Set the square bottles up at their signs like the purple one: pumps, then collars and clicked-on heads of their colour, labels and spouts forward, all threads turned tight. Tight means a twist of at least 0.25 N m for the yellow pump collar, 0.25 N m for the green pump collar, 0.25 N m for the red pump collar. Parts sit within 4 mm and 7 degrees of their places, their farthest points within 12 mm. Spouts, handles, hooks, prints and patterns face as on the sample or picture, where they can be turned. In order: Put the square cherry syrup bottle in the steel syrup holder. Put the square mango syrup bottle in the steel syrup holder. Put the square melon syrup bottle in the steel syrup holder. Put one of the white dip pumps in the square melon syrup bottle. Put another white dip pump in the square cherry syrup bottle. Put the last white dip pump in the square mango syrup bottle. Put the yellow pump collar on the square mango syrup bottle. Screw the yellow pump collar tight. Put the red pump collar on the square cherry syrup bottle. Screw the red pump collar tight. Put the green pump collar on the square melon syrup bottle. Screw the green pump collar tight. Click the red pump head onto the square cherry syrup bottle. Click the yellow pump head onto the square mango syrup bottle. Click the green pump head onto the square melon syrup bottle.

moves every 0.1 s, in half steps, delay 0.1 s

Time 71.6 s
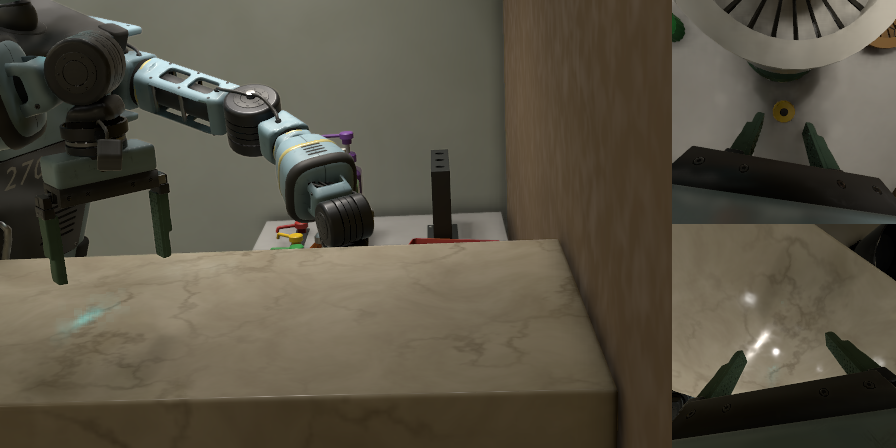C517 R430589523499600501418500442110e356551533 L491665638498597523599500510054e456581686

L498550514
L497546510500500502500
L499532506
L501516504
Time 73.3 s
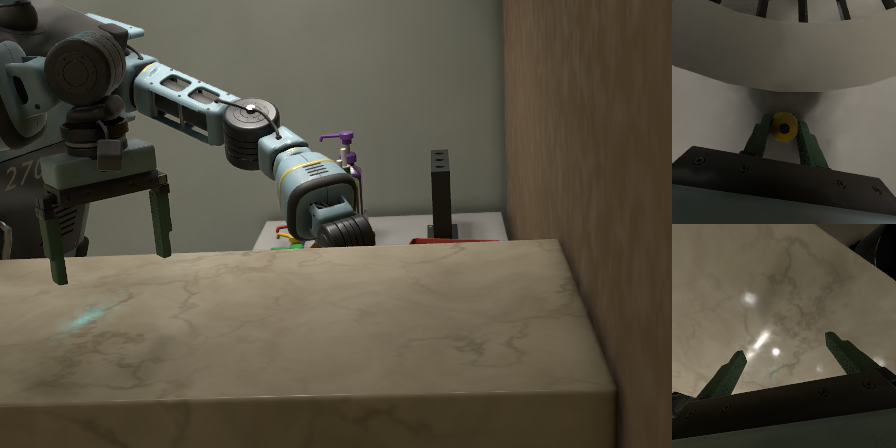C517 R430589523499600501418500442110e356551533 L491673642497597524599500510036e455586688

L500392502502504500500e533422532
L498382502502506500500e526424529
L498378502500506502500e518426526
L500372502500506502500
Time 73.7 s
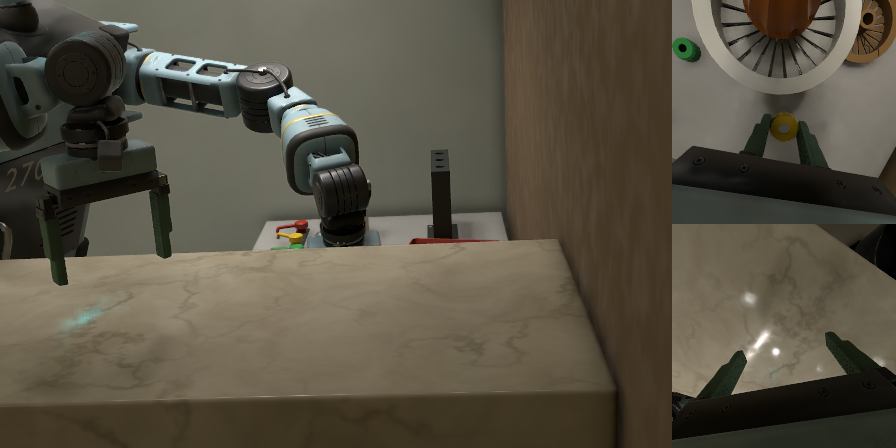C517 R430590523499600501418500442110e356551533 L491650642498597524600500507036e462571695

L499378510502506502500
L499382522502506500500
L497396549500506500500e514434559
L497416579500506500500e516440585
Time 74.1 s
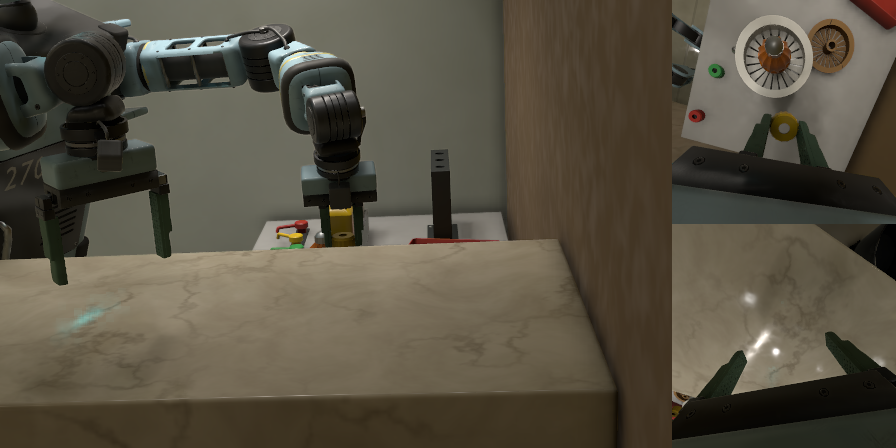C517 R430590523499600501418500442110e356551533 L491622644499597524600500502036e464556702

L496446604500506502500e513458609
L496474618500506502500
L497494626500506502500
L497500628502506502500
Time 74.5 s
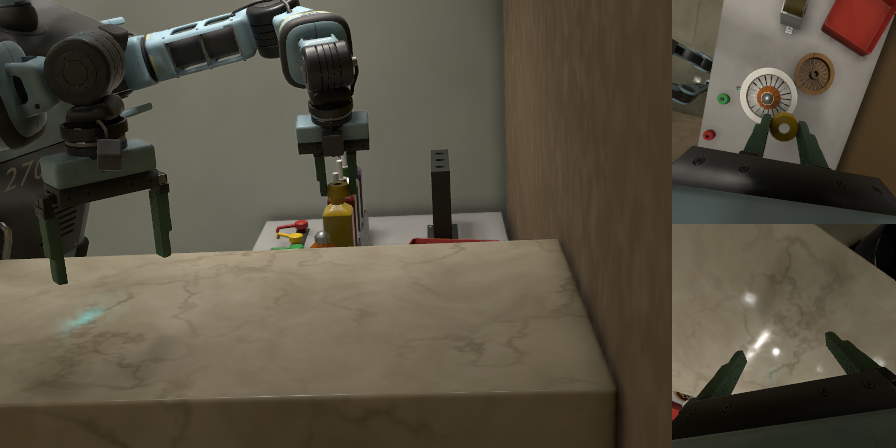C517 R430589523499600501418500442110e356551533 L490609664501597523600500497036e467546724

L495502624502506502500
L495502626500506500500e472500621
L495502626500506500500e464500616
L495500626500506502500
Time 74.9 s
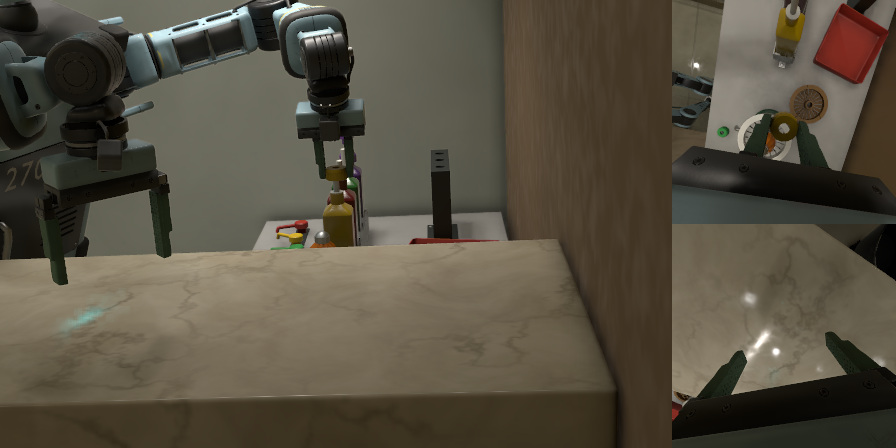C517 R430590523499600501418500442110e356551533 L489609692502597523600500493036e464546751

L495500626502506502500
L495502624502506500500
L495500610500506500500
L497500595500506502500
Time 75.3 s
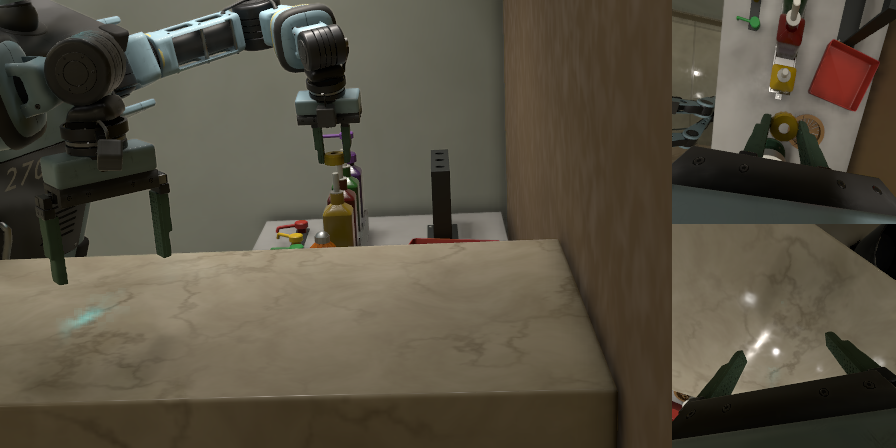C517 R430589523499600501418500442110e356551533 L488609720503597523599500488036e452550776

L497500569
L500500542502502500500
L500500518
hold
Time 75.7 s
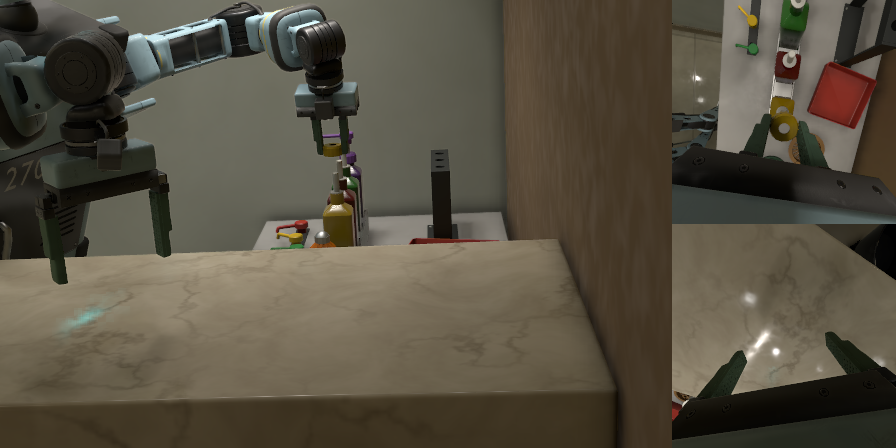C517 R430589523499600501418500442110e356551533 L487609735503597523599501485036e443555787

hold
hold
hold
L500512498
L500526498
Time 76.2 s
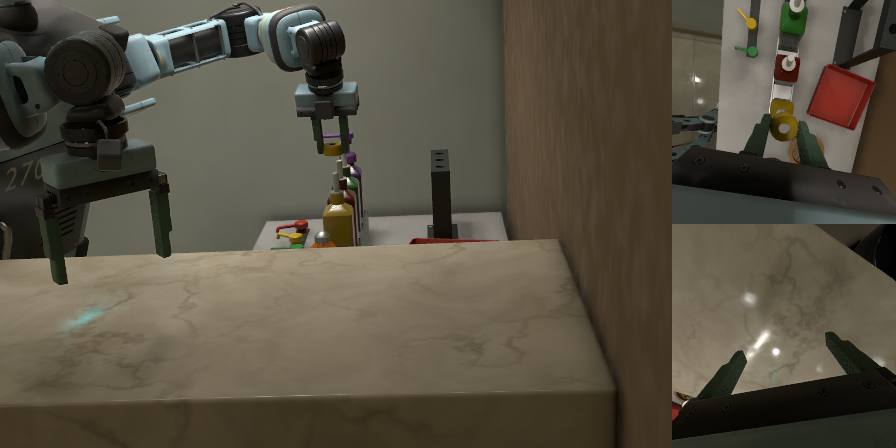C517 R430589523499600501418500442110e356551533 L487609736503597524599500485036e443555787

L500542498
L502554498498500500500e504506497
L502548498
L500532500
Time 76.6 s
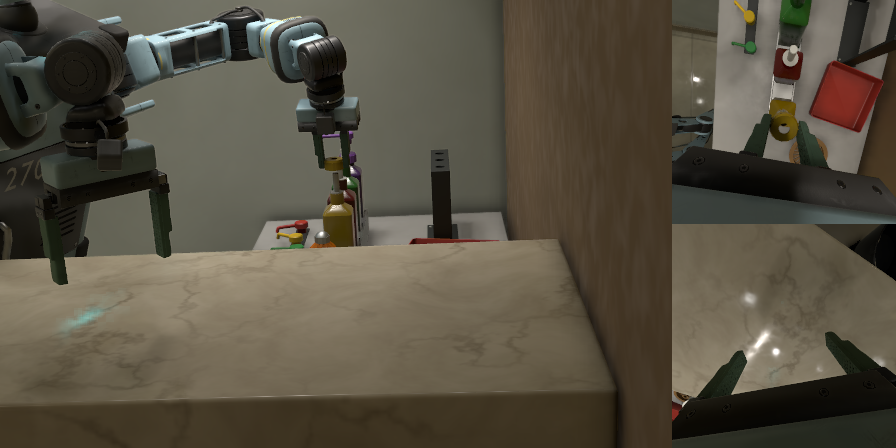C517 R430589523499600501418500442110e356551533 L487618736503597524599501485036e444556787

L498524500
L500518500
hold
L500502500
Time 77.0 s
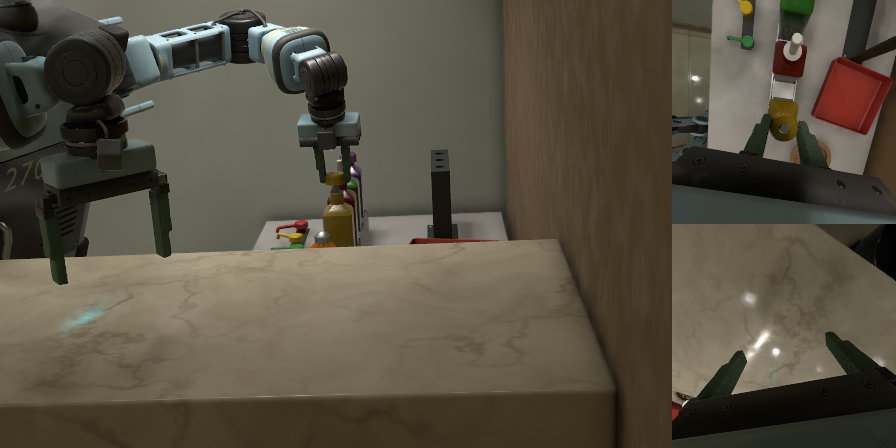C517 R430589523499600501418500442110e356551533 L487624736503597523599500485036e444557786

hold
hold
L500512500
L500524500
L500528500
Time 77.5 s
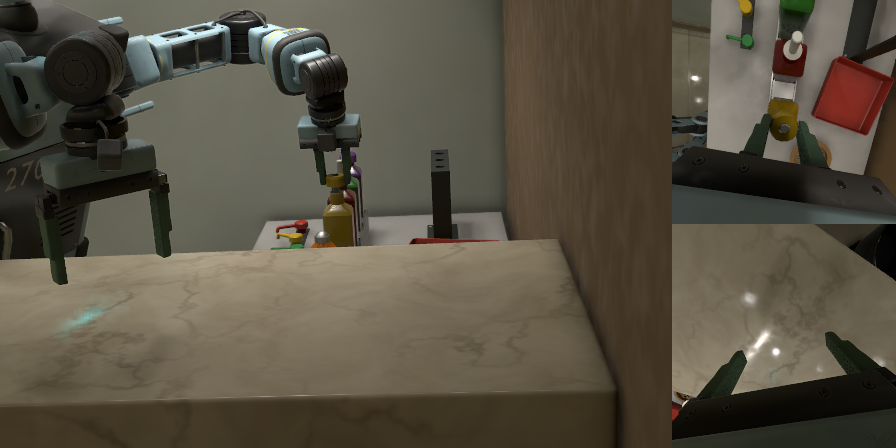C517 R430589523499600501418500442110e356551533 L487624736503597523599500485036e444558786

L500524500500500500512
L500516500
L500504500
hold
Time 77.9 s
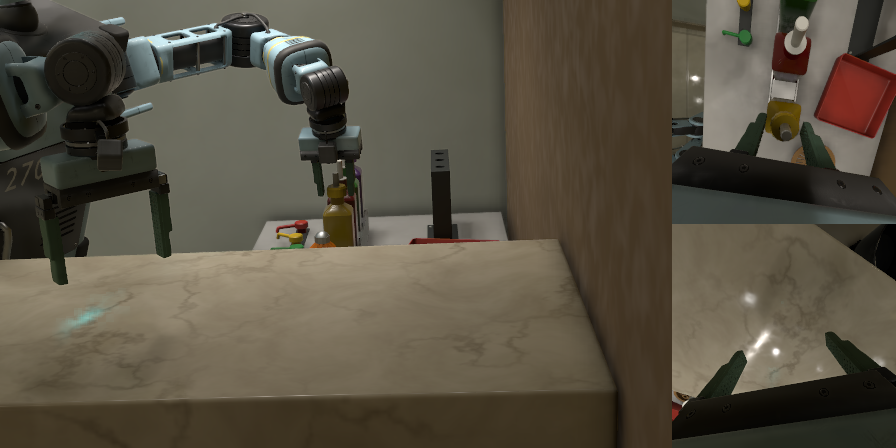C517 R430589523499600501418500442110e356551533 L487630736503597523599500485048e445559786

hold
hold
L500500500490484499500
L500500500482468500500
L500500500478464501500
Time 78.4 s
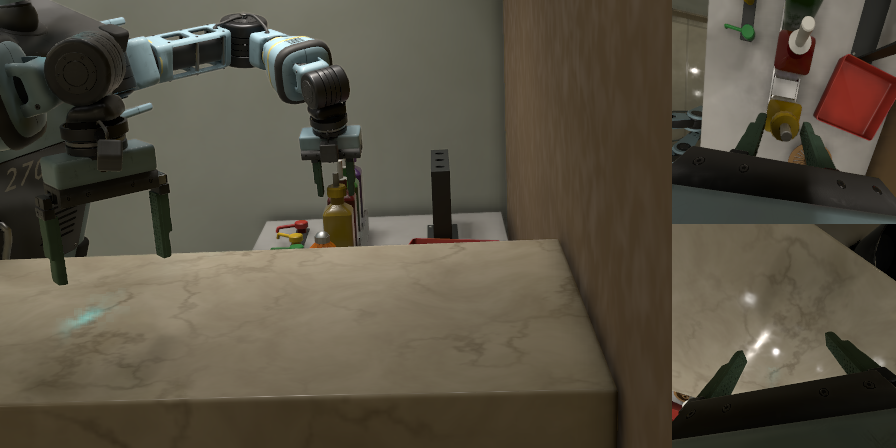C517 R430589523499600501418500442110e356551533 L487630736502598519600500493048e444559787

L498502500478464501500
L500502498480462499500
L500502498481466497485
L500502500488478498500
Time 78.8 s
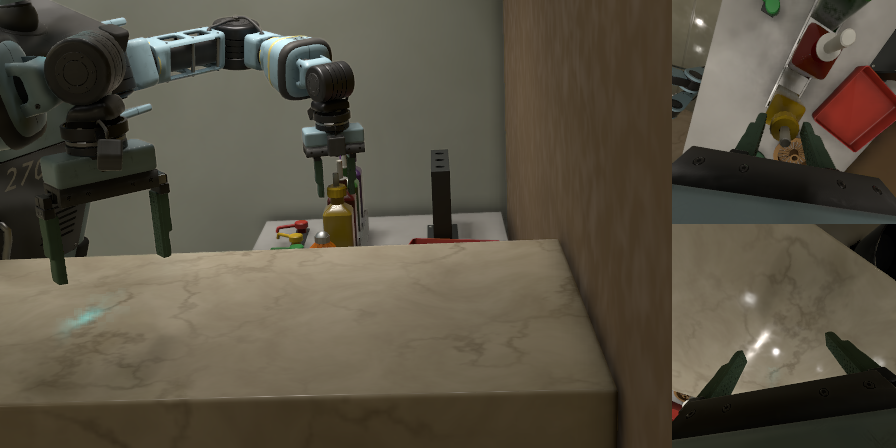C517 R430589523499600501418500442110e356551533 L487630736499600503598500521048e440561791

hold
L500500498
hold
L500500498500500500496
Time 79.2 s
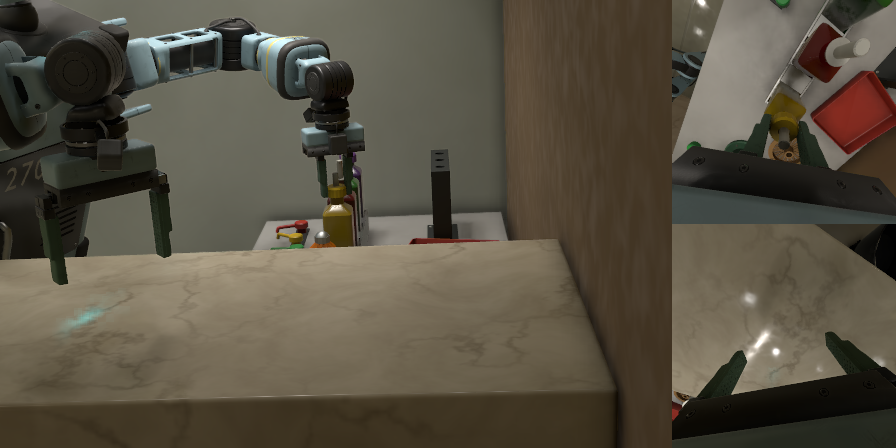C517 R430589523499600501418500442110e356551533 L487630736500600499596501527036e438562793

hold
L500500500
hold
L500500500500508498500
L500502500500548498500
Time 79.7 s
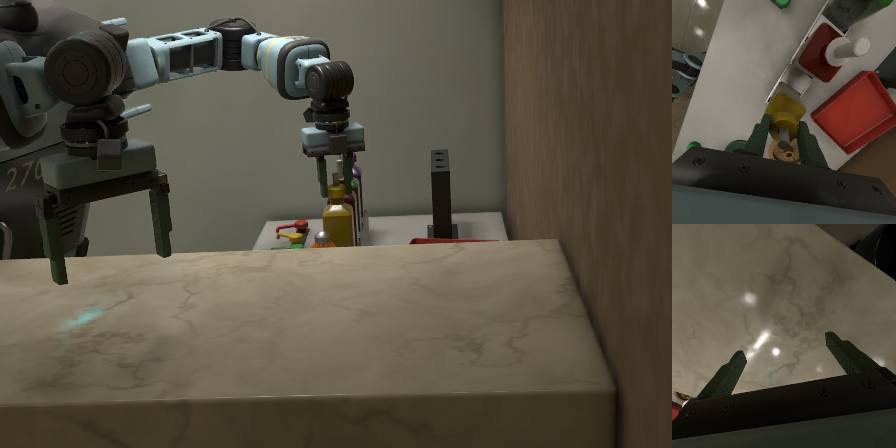C517 R430589523499600501418500442110e356551533 L487630736499600500596501527036e438562793

L500504500500592500500e502492500
L500504500500612500500
L500504500500614500500
L498504500500614502500
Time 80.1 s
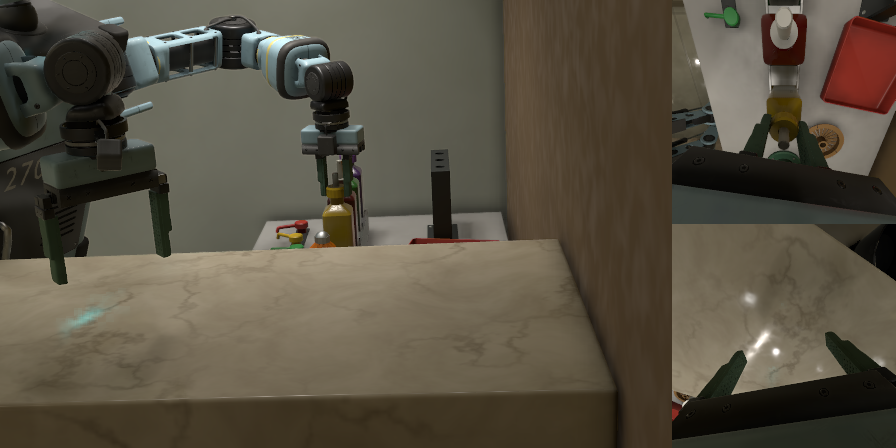C517 R430589523499600501418500442110e356551533 L487630736500600500592500461036e438561792

L498504500500614502500
L498504500500614502500
L498504500500614502500
L498504500500614502500e504496497
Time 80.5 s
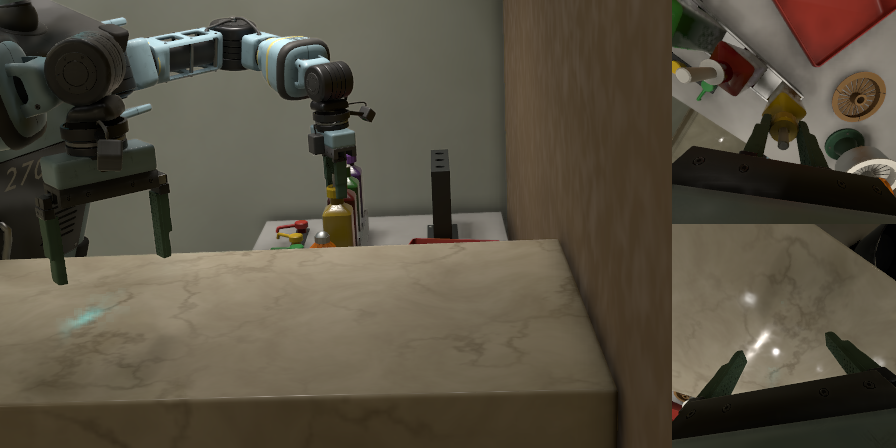C517 R430589523499600501418500442110e356551533 L487630736500600500540500408036e438561792

L498504500500614502500
L498504500501614504500
L498504502501614504500
L498504502500614502500
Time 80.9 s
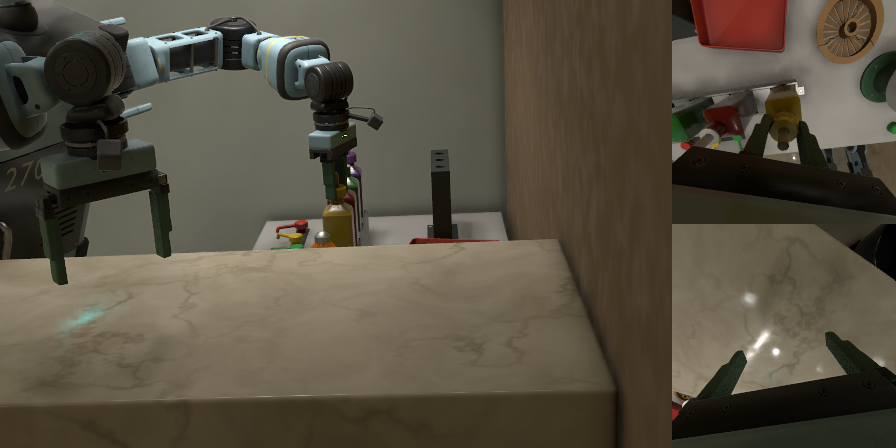C517 R430589523499600501418500442110e356551533 L488630735500600500448500415036e438561792

L498504502500616502500e502494500
L498504502500614502500
L498504502502612502500
L498504502500614500500
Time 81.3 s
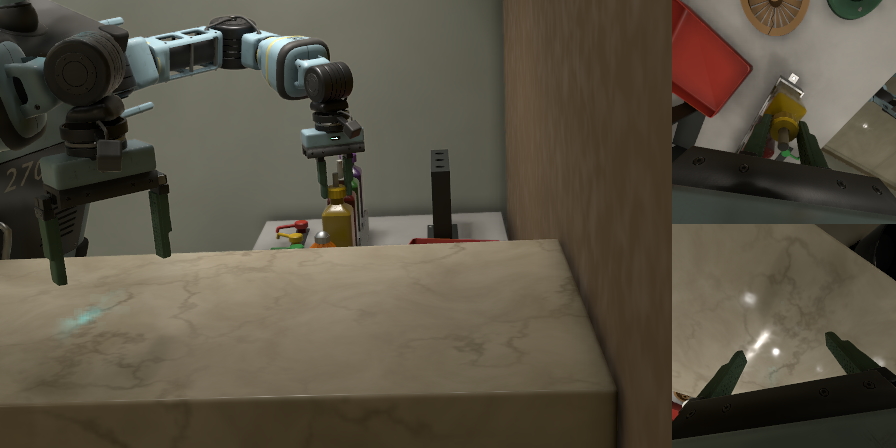C517 R430589523499600501418500442110e356551533 L487630735500600500401500484036e438561792

L500504502500614502500
L500504502502616502500
L500504502500614500500
L500504502500614502500e502492500
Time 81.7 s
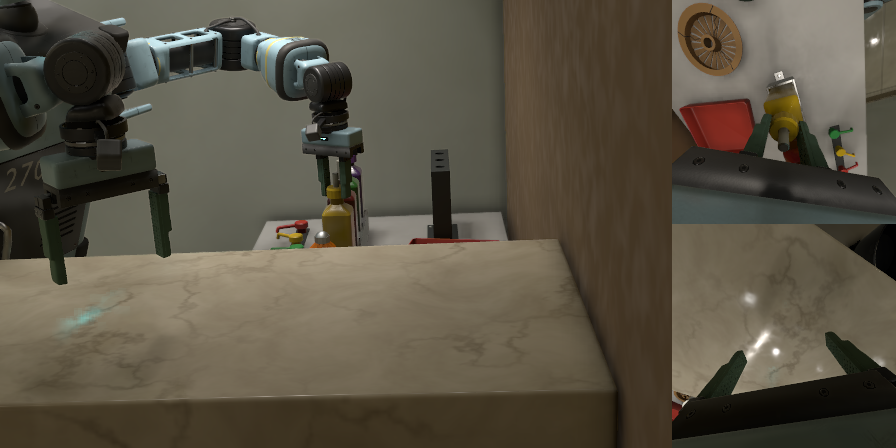C517 R430589523499600501418500442110e356551533 L487631736501600500424501565036e438562793

L500504500502614502500
L500504500500614500500
L500504502500614500500
L502504500500614500500
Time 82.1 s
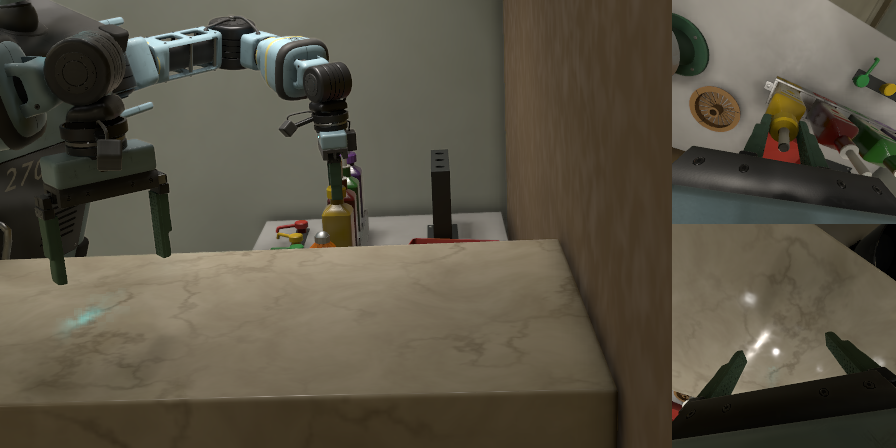C517 R430589523499600501418500442110e356551533 L487631736501600499500501600036e437561793

L502504500502606500512
L502504500502566500500
L500502500500524500500
hold
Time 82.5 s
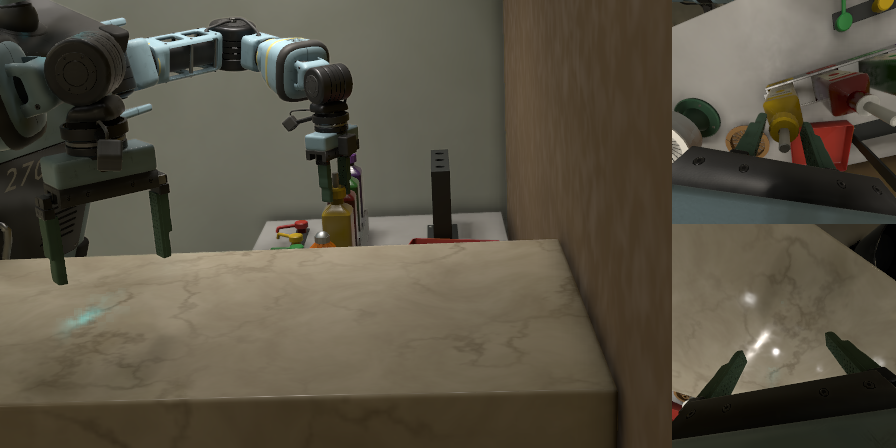C517 R430589523499600501418500442110e356551533 L487631736500600500558500582048e437562793

hold
hold
hold
L502500500500452500500
L500500500500404500500e504494497
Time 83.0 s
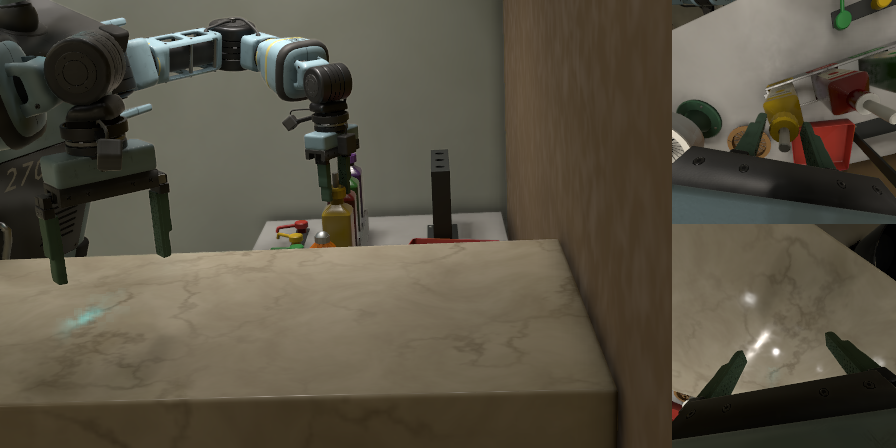C517 R430589523499600501418500442110e356551533 L487631736501600499558500581048e437562793

L500500500500386500500
L500500500500384500500
L498502502500386500500
L500500500500386500500
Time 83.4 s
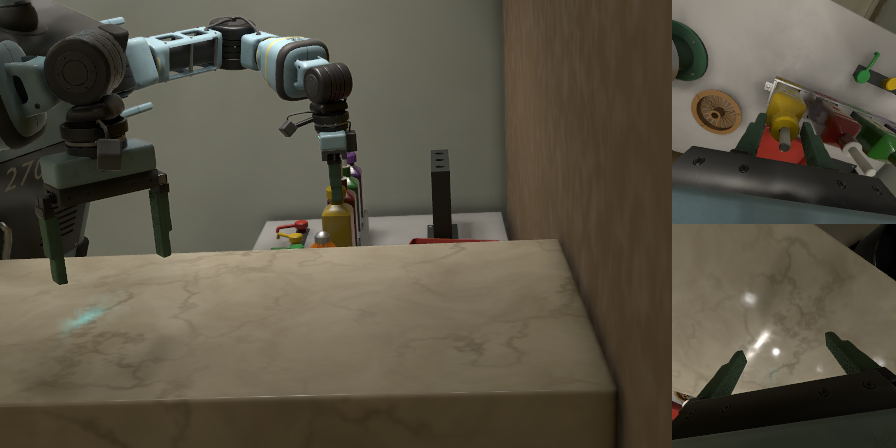C517 R430589523499600501418500442110e356551533 L487631736501600499494501600048e438561793

L500500500500386500500
L500500500502386500500e504496497
L500500500502386500500
L500500500500386498500
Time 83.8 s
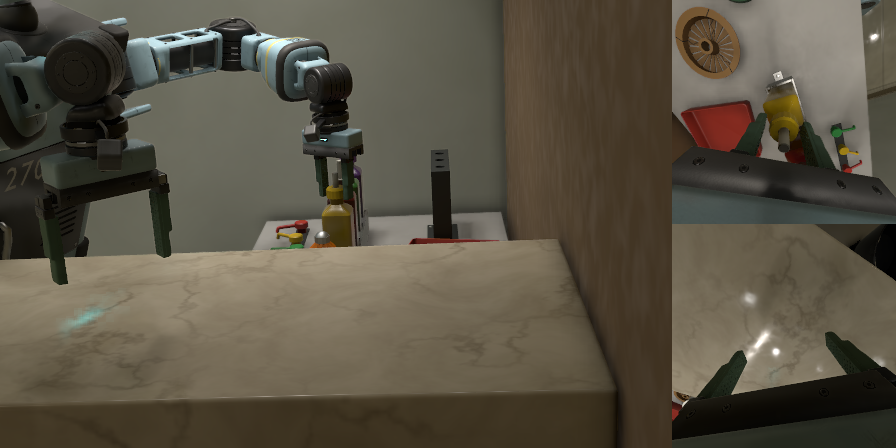C517 R430589523499600501418500442110e356551533 L487631736500600500414500551048e438561792

L500502502500384500500
L500500500500384500500e502496500
L500500500500386500500
L500500500500388498500
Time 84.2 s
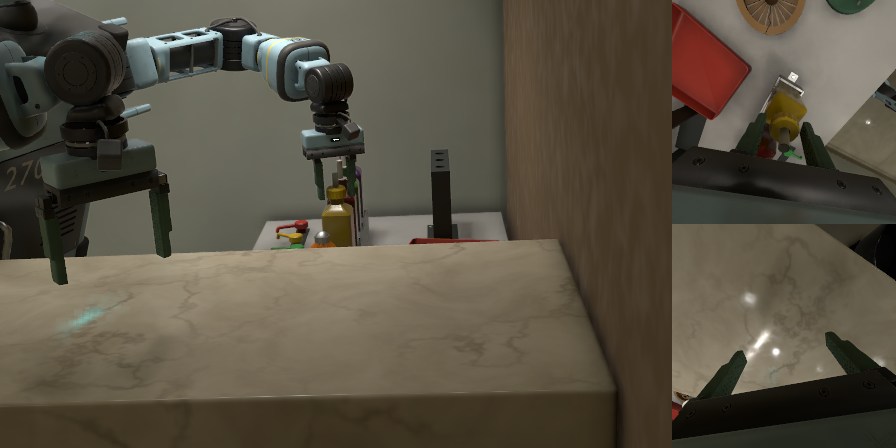C517 R430589523499600501418500442110e356551533 L487631736500600501405500467048e438561792

L498500500500386500500
L500500500500386500500
L500500500500386500500e502492500
L500500500500384498500
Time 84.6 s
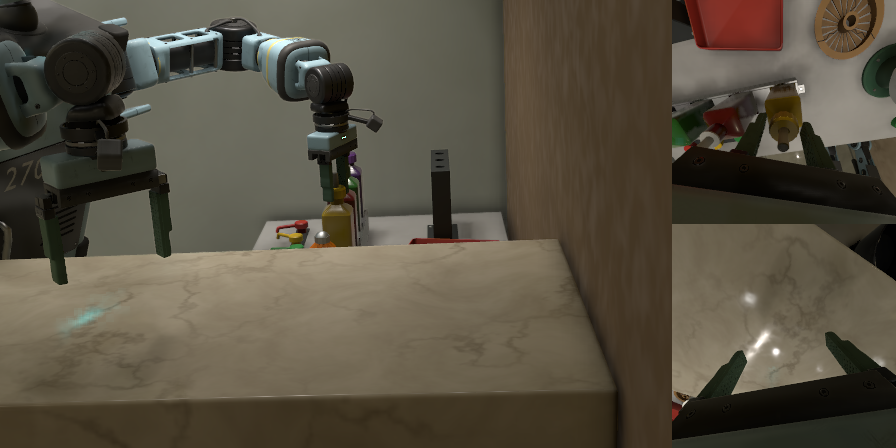C517 R430589523499600501418500442110e356551533 L487631736499600501453500412048e438562792

L500500500500386498500
L500502500500386500500
L502500500500386500500
L500500500500386500500
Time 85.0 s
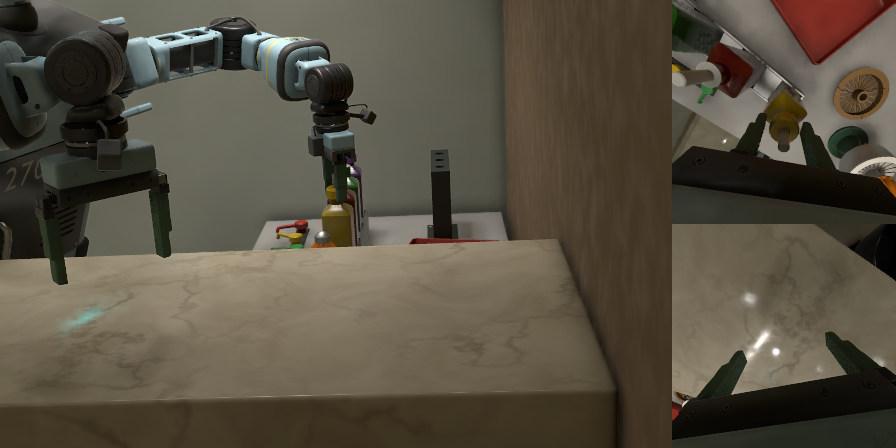C517 R430589523499600501418500442110e356551533 L487631736500600500547500412048e438561792

L500500500500386498500
L498500500500384498500e498496502
L500500500500386500500
L502498498500394500485
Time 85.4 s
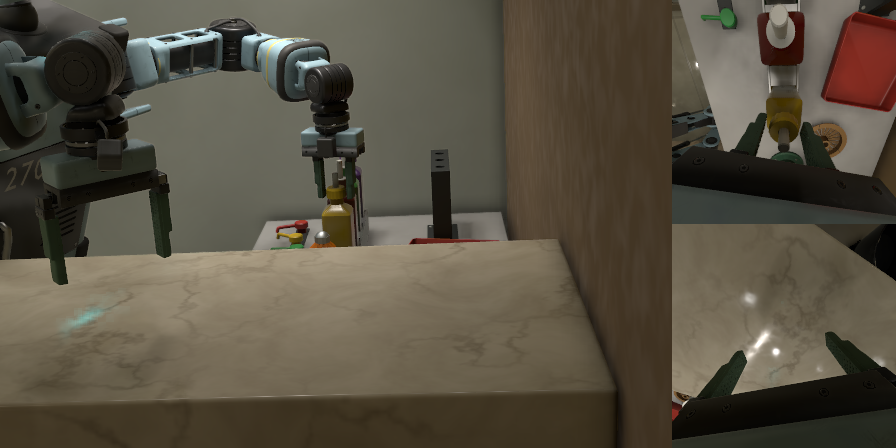C517 R430589523499600501418500442110e356551533 L487631736500600500598500478048e438561793

L500500500500432500500
L500500500
hold
L500500500500500500500
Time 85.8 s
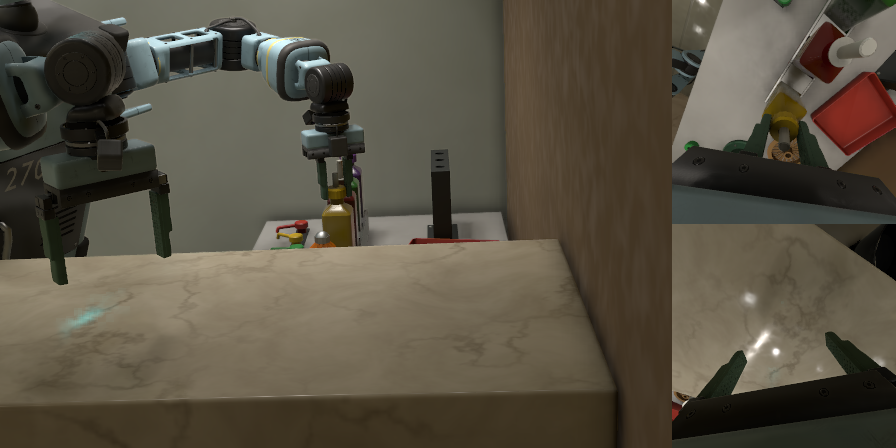C517 R430589523499600501418500442110e356551533 L487631736500600499596500529036e438562793

L500500500500500500496
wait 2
L500500500500548500500
L500500500500596500500
L500500500500612500500e502494500
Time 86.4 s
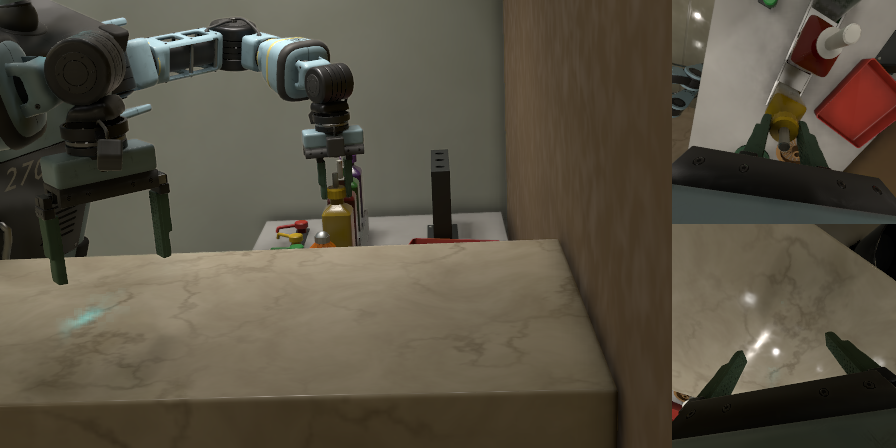C517 R430589523499600501418500442110e356551533 L487631736500600499599500515036e438562792

L500500500500614500500
L500500500500616500500
L500500500500614502500
L500500500500614502500
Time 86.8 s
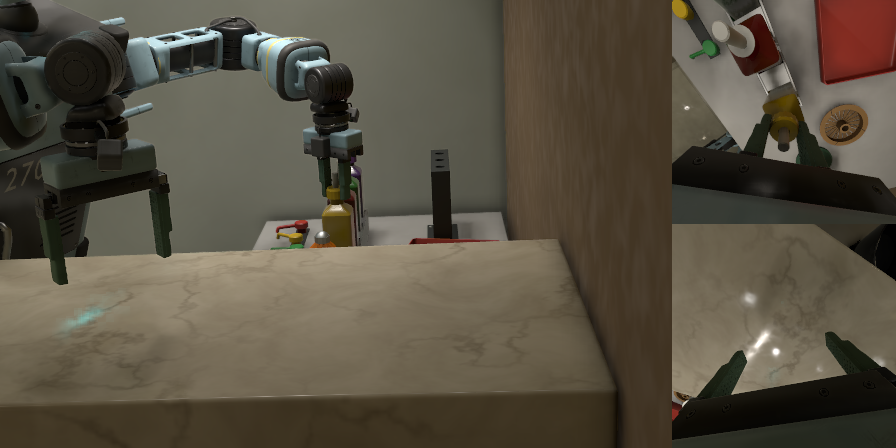C517 R430589523499600501418500442110e356551533 L487631736500600500568500427036e438561792

L500500500500614502500
L500500500500614502500e502494500
L500500500500614502500
L500500500500614502500
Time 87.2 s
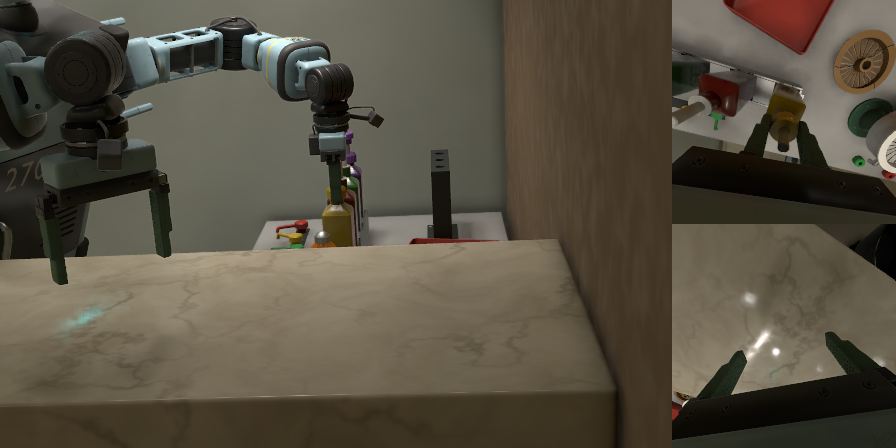C517 R430589523499600501418500442110e356551533 L487631736500600500489500401036e438561792

L500500500500616502500
L500500502500612500500
L500502502500614500500e500496500
L500500500500616500500
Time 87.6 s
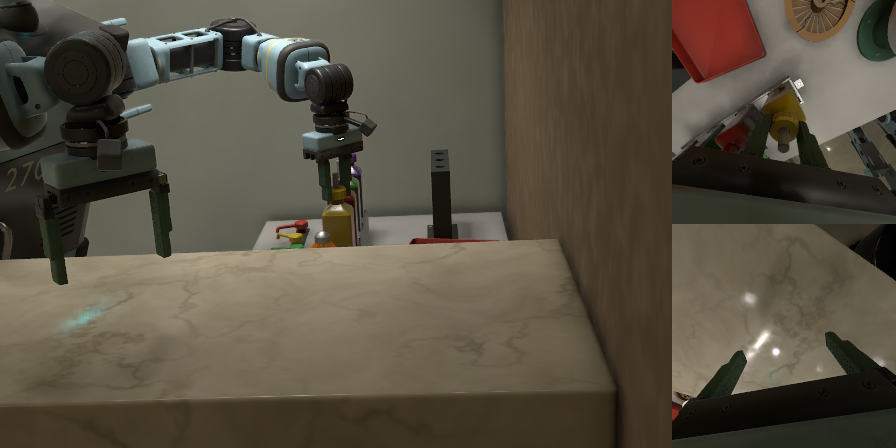C517 R430589523499600501418500442110e356551533 L487631736500600500418500443036e438562792

L500500500502614502500
L500500500502614502500
L500500500500614500500
L500500500500614500500
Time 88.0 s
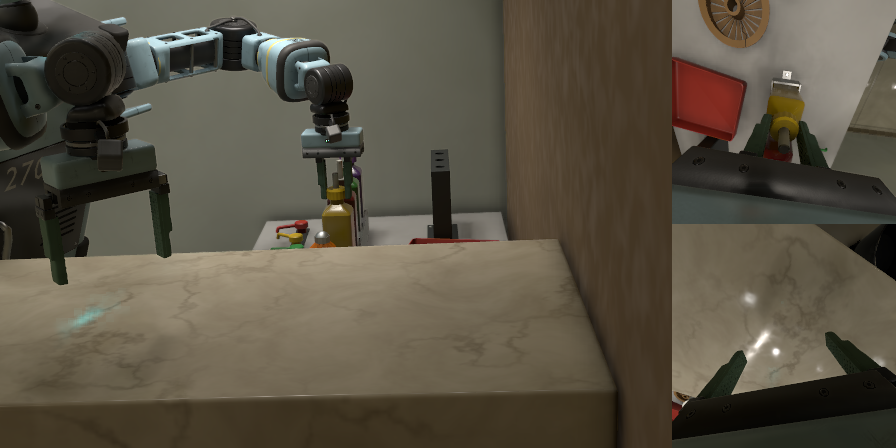C517 R430589523499600501418500442110e356551533 L487631736500600501404500527036e438561792

L500500500500614502500e502494500
L500500500500614502500
L500500500500614502500
L500500500500614500500
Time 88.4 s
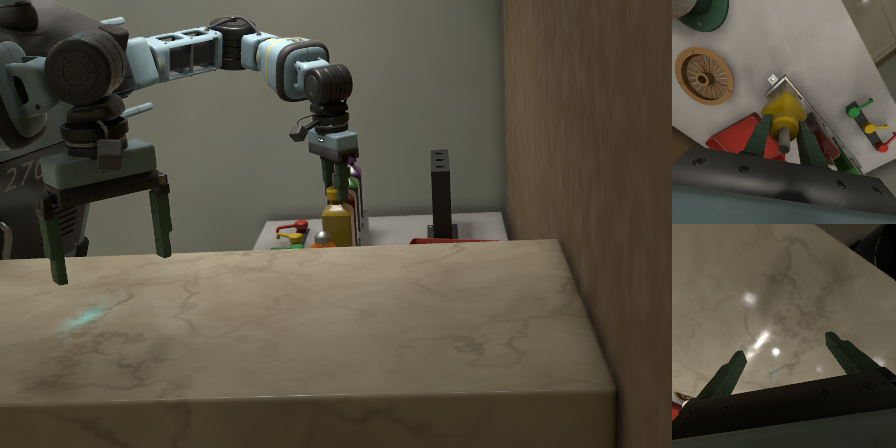C517 R430589523499600501418500442110e356551533 L487632736501600500457501590036e438561793

L500500500500616500500
L500500500502616500500
L500500500502606502512e504496497
L500500500502566502500
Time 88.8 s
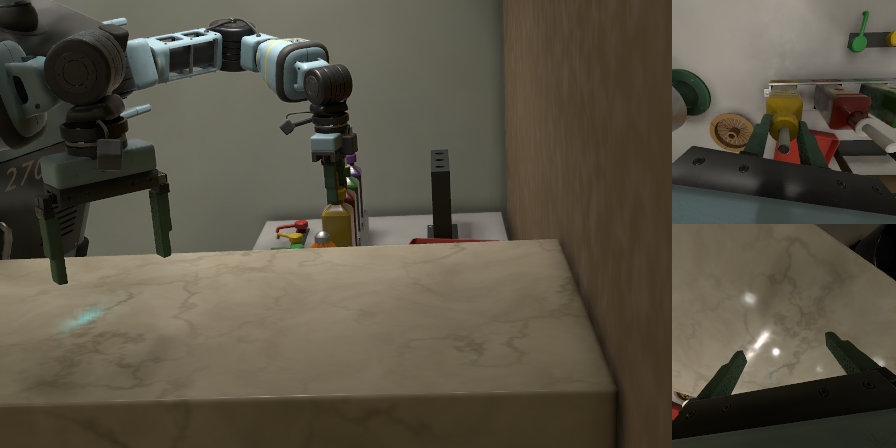C517 R430589523499600501418500442110e356551533 L487632736501600499541501591036e437562793

L500500500500524500500
hold
hold
hold
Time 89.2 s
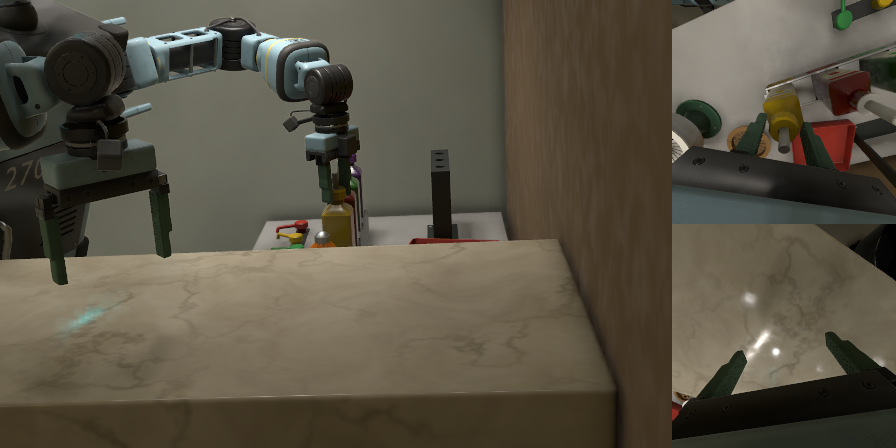C517 R430589523499600501418500442110e356551533 L487632736500600499558501581047e437561793

L500500500500452500500
L500500500500404500500
L500500500502388500500e502498500
L500500500502386500500
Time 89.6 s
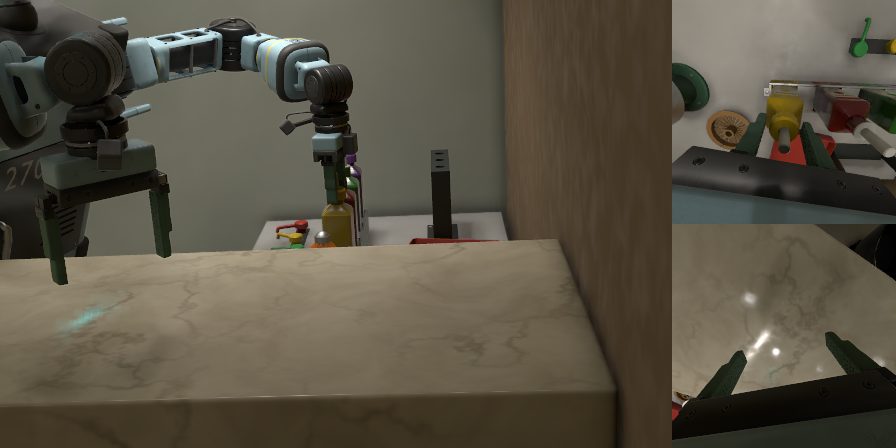C517 R430589523499600501418500442110e356551533 L487632736500600499515500599048e437562793

L500500500500386498500
L500500500500386498500e500498500
L500500500500386500500
L500500500500386500500
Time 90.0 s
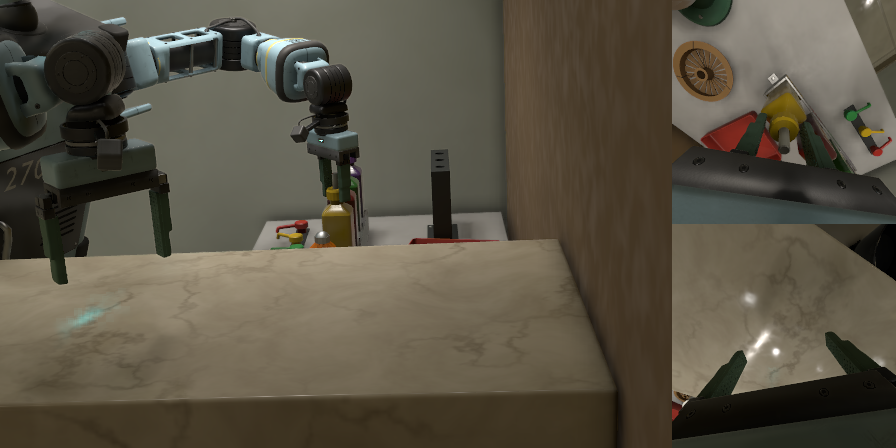C517 R430589523499600501418500442110e356551533 L487632736501600500435500576048e438562793

L500502500500384500500
L500500500500384500500e502496500
L500500500500384500500
L500500500500384498500
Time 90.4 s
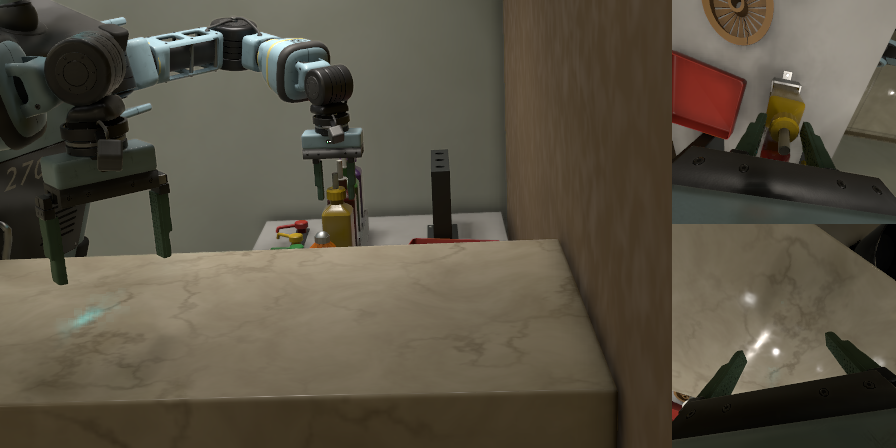C517 R430589523499600501418500442110e356551533 L487632736500600501401500511048e438561792

L498500500500386500500
L500500500500386500500
L500500500500386500500e504494497
L500500500500386500500
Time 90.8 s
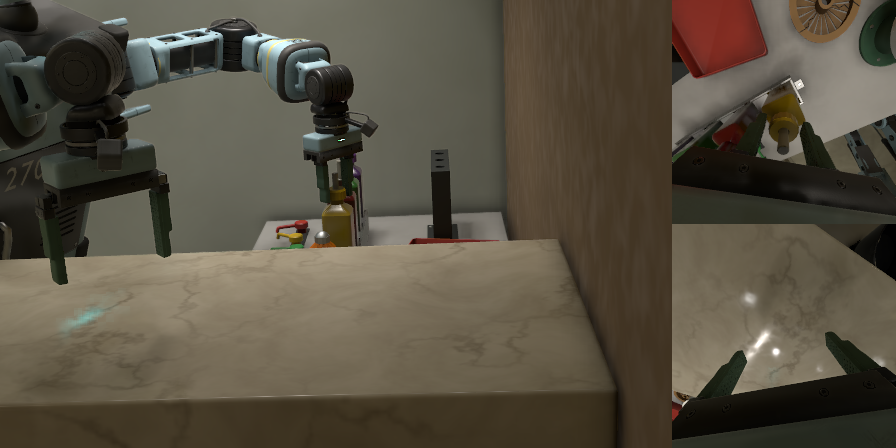C517 R430589523499600501418500442110e356551533 L487632736500600500428500431048e438562792

L500498500500386498500
L500500500500384500500
L500500500500386500500
L500500500500386500500
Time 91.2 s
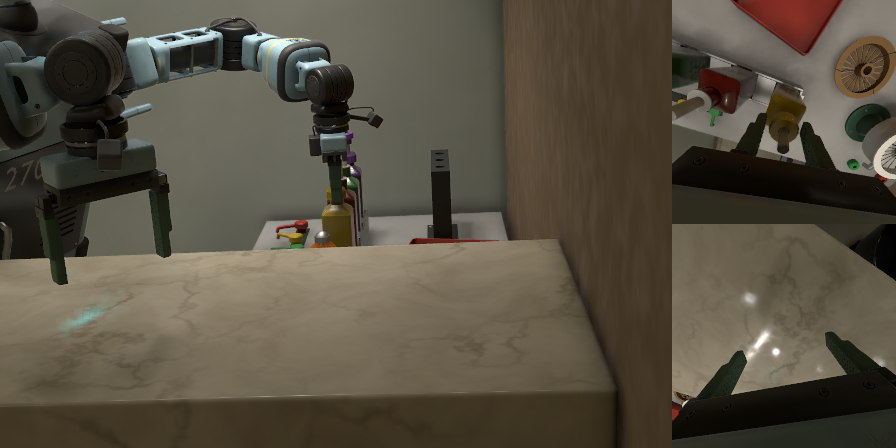C517 R430589523499600501418500442110e356551533 L487632736499600500506500400048e438561792

L500502500500386500500e502494500
L500500500500386500500
L500498500500386498500
L498500500500386498500
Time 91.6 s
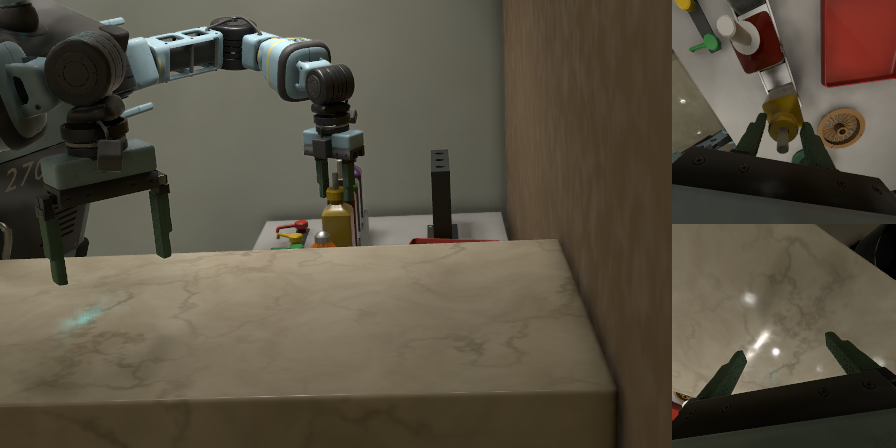C517 R430589523499600501418500442110e356551533 L487632736499600499586500449048e438561792

L500500500500386500500
L500500500500394500485
L502500500500434500500
L500502500500476500500
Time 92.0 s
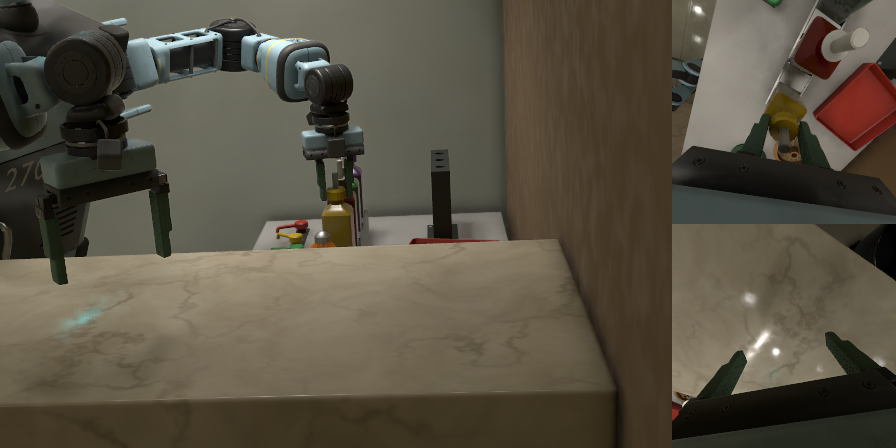C517 R430589523499600501418500442110e356551533 L487632736500600499597500525036e438562793

hold
hold
L500502500500502500496
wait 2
L500502500500548500500e504492497
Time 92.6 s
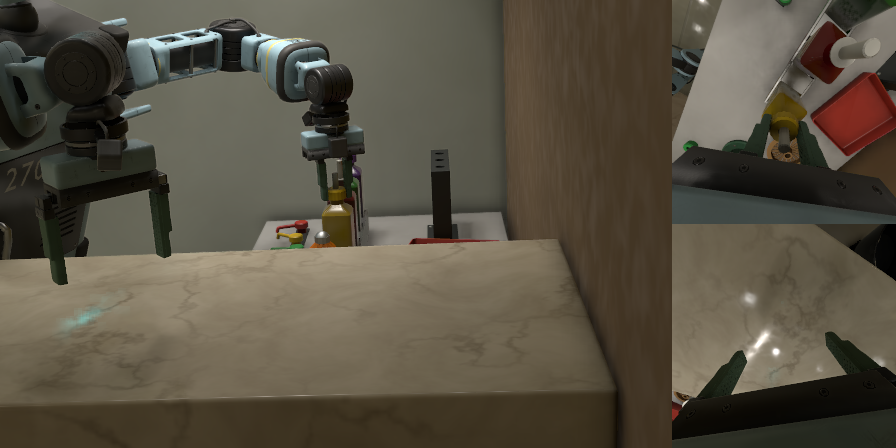C517 R430589523499600501418500442110e356551533 L487632736500600499596500529036e437562793

L500502500500596500500
L500502500500614500500
L500502500500616502500
L500502500500614502500
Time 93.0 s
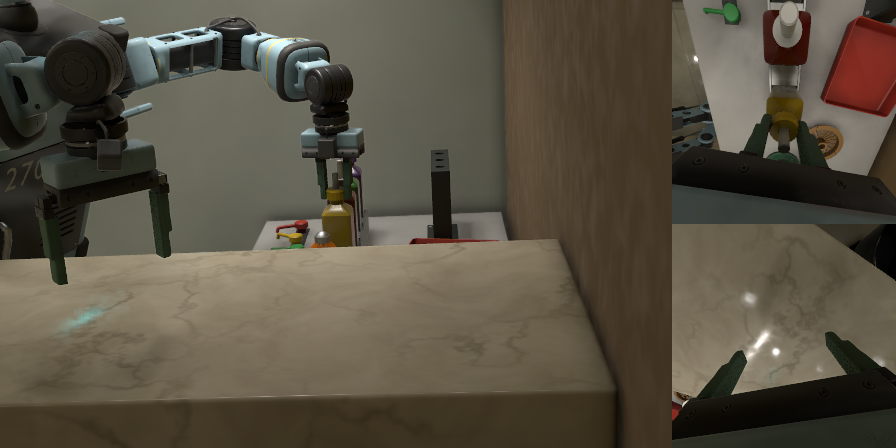C517 R430589523499600501418500442110e356551533 L487632736500600499593500463036e438561793

L500502500500614500500
L500502500500616500500e504494497
L500502500500614502500
L500502500502614502500
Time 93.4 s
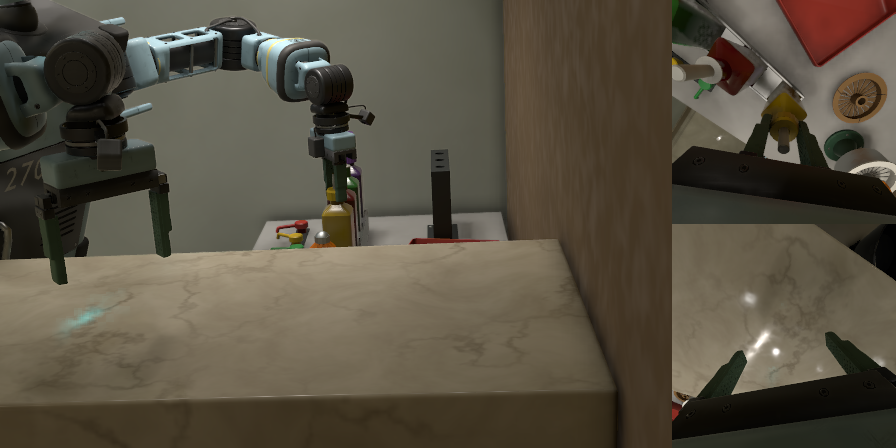C517 R430589523499600501418500442110e356551533 L487632736500600499532500405036e438561792

L500502500502616500500
L500502502500614502500
L500502502500616502500
L500502500502616500500
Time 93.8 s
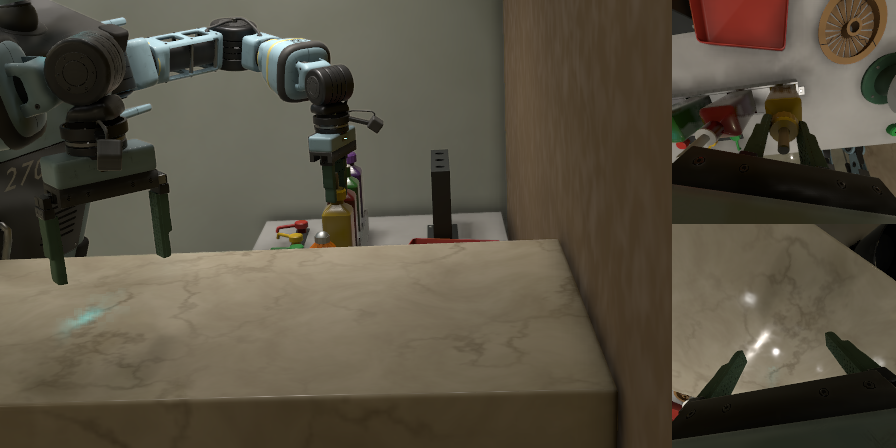C517 R430589523499600501418500442110e356551533 L487632736499600500449500414036e438562792

L500502500502616500500e502494500
L500502500502614500500
L500502502500614500500
L500502502500616500500
